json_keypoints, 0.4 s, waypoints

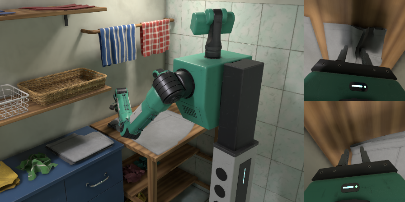R 776 -275 56, 0 0 -100, -100 -4 0, 36. L 671 112 27, 0 -1 -100, 100 5 0, 42. Base. Camera -807 1035 894, 73 -57 -38, -62 -78 0
{"right": {"points": [775.1, -275.1, 176.0, 803.6, -273.7, 56.1, 747.7, -276.0, 55.9]}, "left": {"points": [670.4, 113.7, 147.5, 701.7, 113.9, 27.6, 639.8, 111.0, 27.4]}, "base": [0.0, 0.0, 0.000]}

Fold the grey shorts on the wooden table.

{"right": {"points": [774.9, -275.1, 176.2, 803.5, -273.8, 56.4, 747.5, -276.2, 56.1]}, "left": {"points": [680.3, 119.5, 179.9, 711.4, 119.8, 59.9, 649.3, 116.9, 59.9]}, "base": [0.0, -0.1, 0.000]}
